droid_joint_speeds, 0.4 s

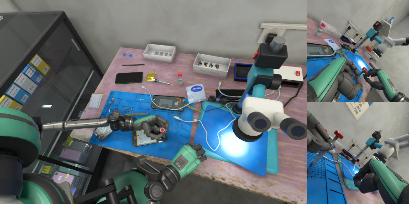R joints 24 21 -61 106 -42 -53 67, 494 46 50, 61 10 -79, 76 24 61, 0, tips 13 40 123, 21 48 125, 4 50 125, -12 51 122, -28 53 109. L joints -20 38 -8 114 135 -15 -22, 423 140 82, 28 -95 -14, -96 -29 0, 0, tips 18 -38 106, 19 -54 107, 7 -45 63, -10 -43 56, -22 -41 51. Torso joints 245. Camera 362 -77 694, 13 52 -84, 88 -45 -15

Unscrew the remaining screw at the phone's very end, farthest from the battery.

[0.00, 0.00, 0.00, 0.00, 0.00, 0.00, 0.00, 1.00, 0.000, 0.000, 0.000, -0.002, -0.002, 0.000, 0.000, 0.000, 0.000, 0.000, 0.000, 0.000, 0.000, 0.000, 0.000, -0.23, -0.46, 0.05, 0.21, -0.18, 0.46, -0.19, 1.00, -0.003, 0.000, -0.002, 0.000, 0.000, 0.000, 0.000, 0.000, 0.000, 0.000, 0.000, 0.000, 0.000, 0.000, 0.000, 0.000]
